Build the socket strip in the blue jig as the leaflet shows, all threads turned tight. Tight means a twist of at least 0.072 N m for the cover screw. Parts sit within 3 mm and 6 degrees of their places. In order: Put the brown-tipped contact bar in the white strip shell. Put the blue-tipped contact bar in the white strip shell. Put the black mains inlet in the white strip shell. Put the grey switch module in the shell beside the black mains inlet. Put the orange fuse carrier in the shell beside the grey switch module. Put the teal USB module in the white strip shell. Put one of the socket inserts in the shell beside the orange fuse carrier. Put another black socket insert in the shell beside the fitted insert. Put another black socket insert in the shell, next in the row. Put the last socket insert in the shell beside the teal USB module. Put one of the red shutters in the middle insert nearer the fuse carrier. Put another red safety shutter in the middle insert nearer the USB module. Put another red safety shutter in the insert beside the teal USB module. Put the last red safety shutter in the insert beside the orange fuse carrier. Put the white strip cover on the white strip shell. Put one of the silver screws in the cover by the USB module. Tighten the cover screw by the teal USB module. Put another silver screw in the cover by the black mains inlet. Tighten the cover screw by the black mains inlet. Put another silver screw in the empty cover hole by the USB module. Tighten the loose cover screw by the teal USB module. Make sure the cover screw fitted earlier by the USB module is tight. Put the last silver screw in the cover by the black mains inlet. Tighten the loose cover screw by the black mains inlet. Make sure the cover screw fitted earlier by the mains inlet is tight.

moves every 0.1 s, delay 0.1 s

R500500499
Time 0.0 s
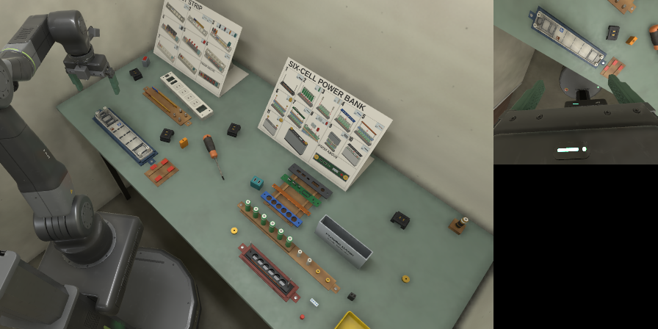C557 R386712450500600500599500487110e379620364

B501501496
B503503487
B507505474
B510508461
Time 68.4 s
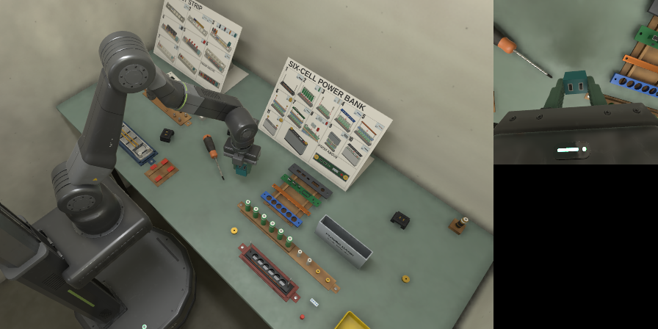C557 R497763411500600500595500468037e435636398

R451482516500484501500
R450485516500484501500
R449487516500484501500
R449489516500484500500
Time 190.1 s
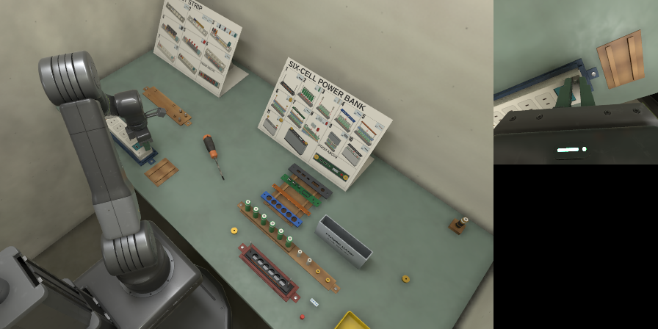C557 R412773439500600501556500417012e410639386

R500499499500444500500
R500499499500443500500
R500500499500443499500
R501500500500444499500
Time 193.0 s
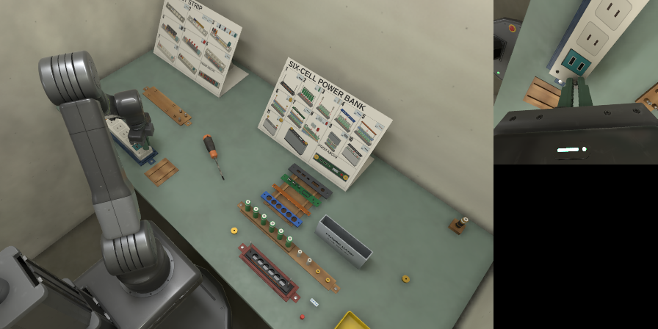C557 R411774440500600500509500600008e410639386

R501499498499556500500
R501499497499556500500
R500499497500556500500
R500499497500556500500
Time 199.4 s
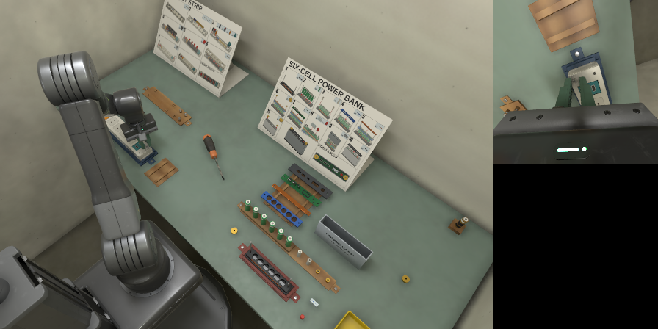C557 R412771439500600500413500450013e411638384

R513493519499462500500
R514496521500461500500
R514498521500460500500
R514498521500460500500
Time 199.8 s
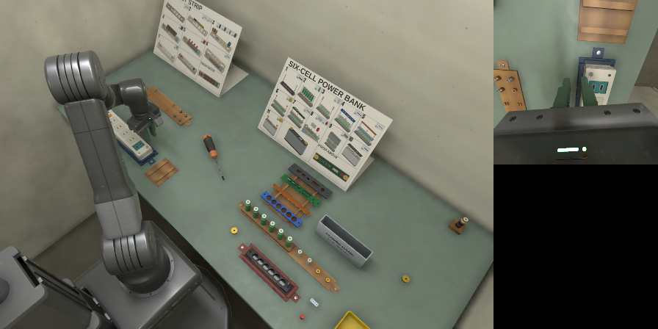C557 R416768446500600500442500418018e414639387

R514499521500460500500
R514500521500460500500
R514501520500460500500
R514501521500460500500
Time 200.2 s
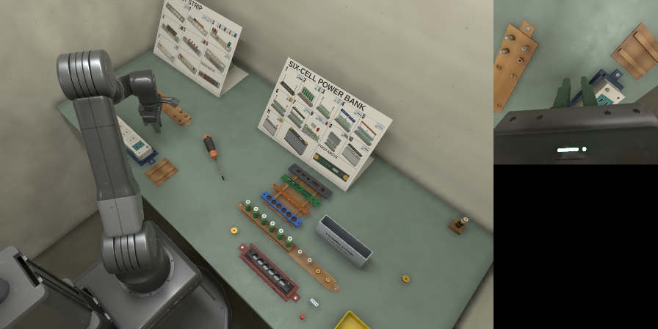C557 R422767455500600500497500400018e417642392

R514501521500460500500
R514501521501460500500
R514502520501460500500
R514503520500460500500
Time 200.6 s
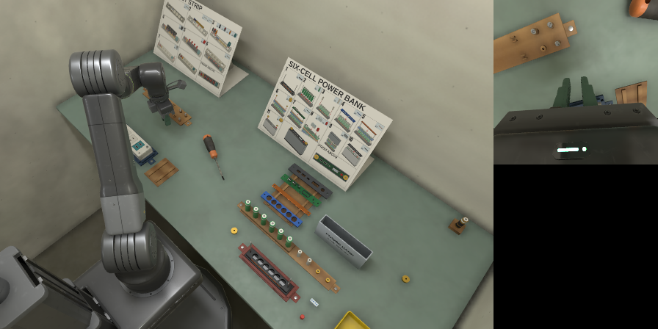C557 R428768466500600500560500420018e420647398

R513504520500460500500
R513505520500461500500
R512507517500462500500
R509510514501466500500
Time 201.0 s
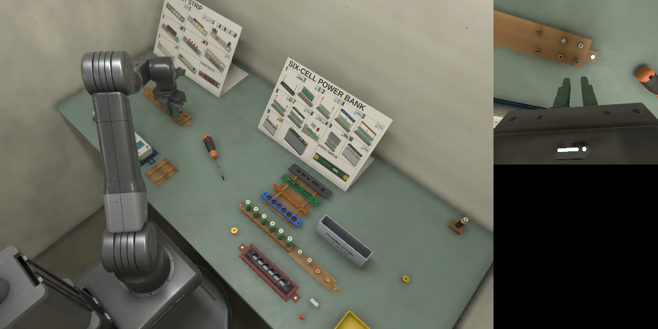C557 R434770475500600500594500466018e423652404

R505510508501479500500
R502509502
hold
hold
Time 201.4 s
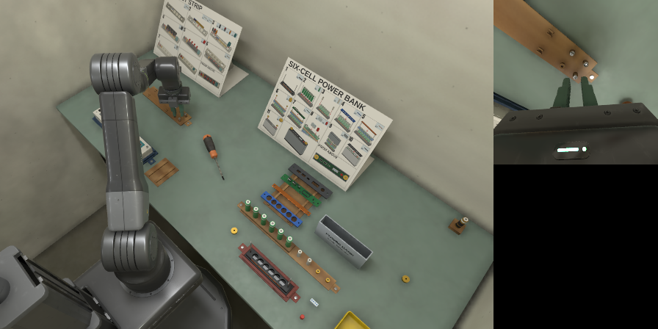C557 R437775479500600500600500498018e424657409

R500499498
hold
hold
hold
R500506498
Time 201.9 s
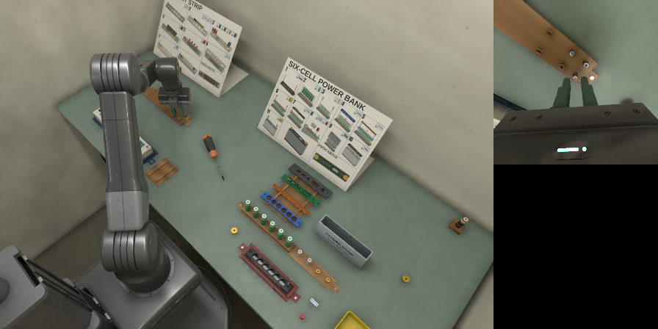C557 R437775479500600500600500498018e424657409

R499513498
R499513498
R500508499
hold
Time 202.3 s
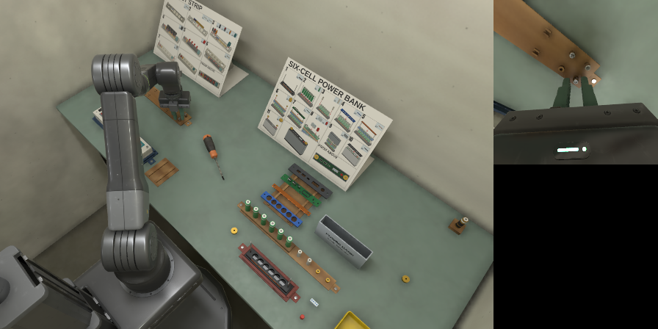C557 R436779479500600500600500498018e424659410

R500501499
R500500499500499500482
hold
hold
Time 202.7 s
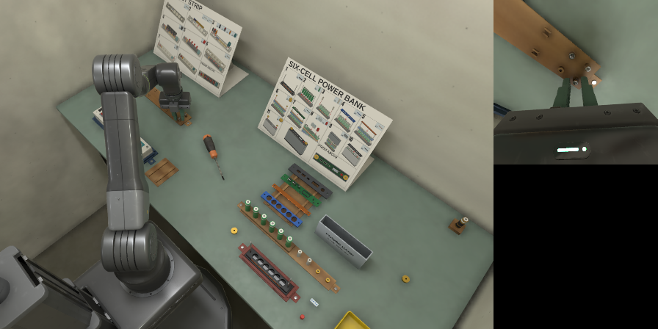C557 R436781479500600500600500498018e424660411

hold
hold
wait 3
R500488498
R498477498500498500500
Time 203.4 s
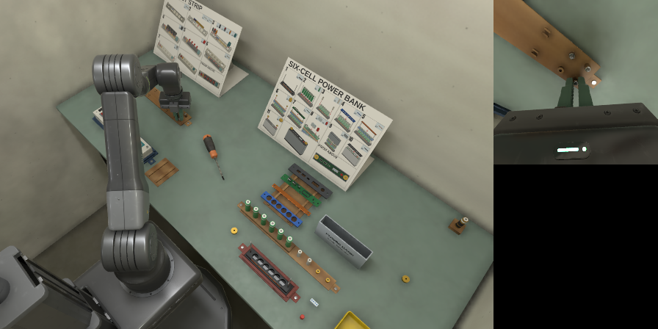C557 R436781479500600500600500499008e424660411

R490472499500485500500
R481476500500470500500
R474481500500463500500
R470486500500462500500
